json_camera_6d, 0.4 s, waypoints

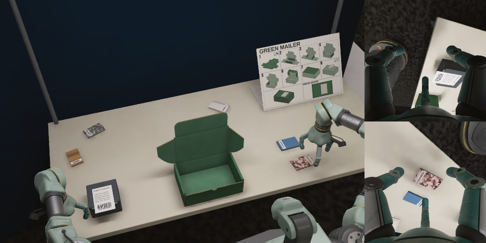R 543 129 1716, 5 71 71, -94 28 -21, 96, tips 0 -56 146, 48 28 147, -49 28 147. L -390 353 1455, 6 71 70, -85 -33 41, 97, tips 0 57 147, 49 -28 147, -49 -28 146. Base. Camera 1409, -4 -71 -70
{"right": {"position": [0.543, 0.129, 1.716], "rotation": [0.346, 0.653, -0.674, -0.937, 0.277, -0.213], "gripper": 0.096, "thumb": [0.000, -0.056, 0.146], "index": [0.048, 0.028, 0.147], "middle": [-0.049, 0.028, 0.147]}, "left": {"position": [-0.390, 0.353, 1.455], "rotation": [-0.523, 0.624, -0.580, -0.850, -0.334, 0.408], "gripper": 0.097, "thumb": [0.000, 0.057, 0.147], "index": [0.049, -0.028, 0.147], "middle": [-0.049, -0.028, 0.146]}, "base": [0.000, 0.000, 0.000]}

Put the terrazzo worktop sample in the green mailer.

{"right": {"position": [0.543, 0.129, 1.715], "rotation": [0.346, 0.653, -0.673, -0.937, 0.276, -0.214], "gripper": 0.097, "thumb": [0.000, -0.056, 0.146], "index": [0.049, 0.028, 0.147], "middle": [-0.049, 0.028, 0.147]}, "left": {"position": [-0.418, 0.411, 1.496], "rotation": [-0.526, 0.621, -0.581, -0.849, -0.343, 0.402], "gripper": 0.097, "thumb": [0.000, 0.056, 0.146], "index": [0.049, -0.029, 0.147], "middle": [-0.049, -0.028, 0.146]}, "base": [0.000, 0.000, 0.001]}
